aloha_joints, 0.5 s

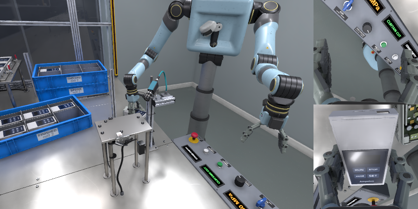R joints -10 30 90 40 -79 96, 307 -390 876, 1 17 -99, -99 14 1, 68. L joints 48 0 50 0 -98 0, 615 241 1065, 0 0 -100, 0 -100 0, 104. Torso joints 682. Camera 1222 16 1486, -85 -25 -47, -31 95 5
[0.845, 0.000, 0.869, 0.000, -1.714, 0.000, 1.00, -0.176, 0.521, 1.562, 0.692, -1.377, 1.676, 0.66, 0.682]

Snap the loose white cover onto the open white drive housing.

[0.846, 0.000, 0.867, 0.000, -1.713, 0.000, 1.00, -0.243, 0.602, 1.573, 0.765, -1.366, 1.437, 0.57, 0.682]
